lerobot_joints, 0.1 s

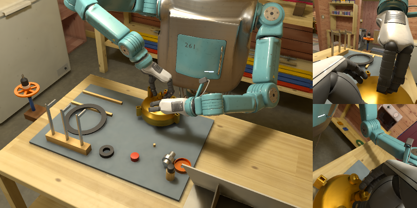R joints 124 46 -124 124 113 -33 -26, 383 -102 111, 0 0 -100, 6 100 0, 26, tips 15 26 124, 21 67 126, 4 67 126. L joints 50 8 -41 85 85 -76 2, 419 -82 87, -62 -43 -66, -50 86 -9, 66, tips 16 -6 125, 21 -87 125, 4 -87 125. Torso joints 287. Base. Camera 1243 112 792, -75 -20 -64, -27 96 1
{"right_j1.pos": 123.7, "right_j2.pos": 46.5, "right_j3.pos": -124.4, "right_j4.pos": 124.1, "right_j5.pos": 113.3, "right_j6.pos": -33.3, "right_j7.pos": -26.5, "right_grip.pos": 27, "right_thumb_x.pos": 14.9, "right_thumb_y.pos": 26.1, "right_thumb_z.pos": 124.4, "right_index_x.pos": 21.1, "right_index_y.pos": 67.2, "right_index_z.pos": 125.7, "right_middle_x.pos": 4.4, "right_middle_y.pos": 67.2, "right_middle_z.pos": 125.8, "left_j1.pos": 50.3, "left_j2.pos": 8.3, "left_j3.pos": -41.0, "left_j4.pos": 84.7, "left_j5.pos": 85.5, "left_j6.pos": -76.1, "left_j7.pos": 2.0, "left_grip.pos": 68, "left_thumb_x.pos": 16.0, "left_thumb_y.pos": -6.3, "left_thumb_z.pos": 125.0, "left_index_x.pos": 21.3, "left_index_y.pos": -86.9, "left_index_z.pos": 125.5, "left_middle_x.pos": 4.4, "left_middle_y.pos": -86.9, "left_middle_z.pos": 125.5, "t1.pos": 286.5, "forward.pos": 0.0, "left.pos": 0.0, "turn_left.pos": 0.0}

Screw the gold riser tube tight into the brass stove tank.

{"right_j1.pos": 112.2, "right_j2.pos": 44.8, "right_j3.pos": -110.8, "right_j4.pos": 114.1, "right_j5.pos": 125.8, "right_j6.pos": -51.6, "right_j7.pos": -56.8, "right_grip.pos": 28, "right_thumb_x.pos": 14.8, "right_thumb_y.pos": 25.8, "right_thumb_z.pos": 124.4, "right_index_x.pos": 21.1, "right_index_y.pos": 67.6, "right_index_z.pos": 125.7, "right_middle_x.pos": 4.4, "right_middle_y.pos": 67.1, "right_middle_z.pos": 125.8, "left_j1.pos": 50.0, "left_j2.pos": 8.5, "left_j3.pos": -41.2, "left_j4.pos": 84.8, "left_j5.pos": 85.0, "left_j6.pos": -76.1, "left_j7.pos": 2.0, "left_grip.pos": 69, "left_thumb_x.pos": 9.8, "left_thumb_y.pos": -5.7, "left_thumb_z.pos": 124.0, "left_index_x.pos": 21.2, "left_index_y.pos": -87.2, "left_index_z.pos": 125.5, "left_middle_x.pos": 2.6, "left_middle_y.pos": -86.4, "left_middle_z.pos": 125.7, "t1.pos": 284.6, "forward.pos": 0.0, "left.pos": 0.0, "turn_left.pos": 0.0}
